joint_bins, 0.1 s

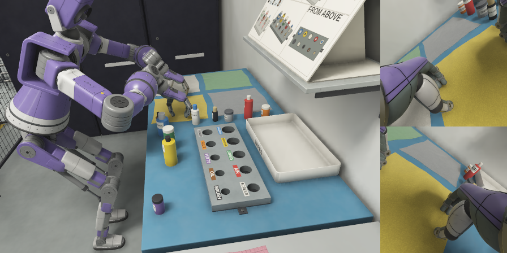R joints 92 42 -77 122 -148 87 -102, 500 -97 22, 0 0 -100, 100 -5 0, 39, tips 15 20 124, 21 74 125, 4 74 125, -12 75 122. L joints 86 40 -69 120 31 -87 68, 507 90 22, 0 1 -100, -100 4 0, 39, tips 15 -20 124, 21 -74 125, 4 -74 125, -12 -75 122. Torso joints 357. Base. Camera 482 -1158 597, 5 85 -52, 99 -10 -8

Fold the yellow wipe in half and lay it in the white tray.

128 128 128 128 129 128 128 104 128 128 128 128 128 128 128 128 128 128 128 128 128 128 128 128 128 128 128 104 128 128 128 128 128 128 128 128 128 128 128 128 128 128 128 128
